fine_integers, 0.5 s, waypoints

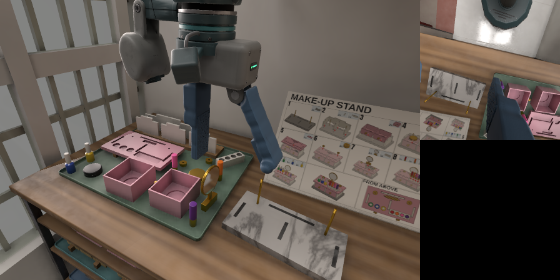R 530 -32 308, 0 0 -100, 0 100 0, 90. Base. Camera 287 -183 483, 75 44 -49, 52 -85 4
52961,-3171,30791,-1,-31412,-46,9000,0,0,0

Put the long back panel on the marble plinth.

53034,-3017,30721,0,-31406,1,9000,7142,9021,-14
